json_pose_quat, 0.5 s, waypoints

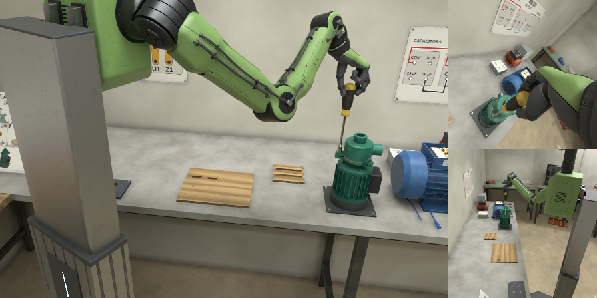R 609 -395 386, -4 -6 -100, 78 -62 1, 28, tips 11 26 124, 24 70 126, 5 69 125, -10 43 55. Base. Camera -530 -760 767, 72 52 -46, 60 -80 2
{"arm": {"position": [0.609, -0.395, 0.386], "rotation": [0.019, 0.901, 0.433, -0.031], "gripper": 0.028, "thumb": [0.011, 0.026, 0.124], "index": [0.024, 0.070, 0.126], "middle": [0.005, 0.069, 0.125], "ring": [-0.010, 0.043, 0.055]}, "base": [0.000, 0.000, 0.000]}

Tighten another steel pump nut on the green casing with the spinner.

{"arm": {"position": [0.608, -0.394, 0.386], "rotation": [0.102, 0.781, 0.601, -0.134], "gripper": 0.035, "thumb": [0.014, 0.022, 0.125], "index": [0.023, 0.072, 0.125], "middle": [0.006, 0.071, 0.126], "ring": [-0.010, 0.040, 0.064]}}
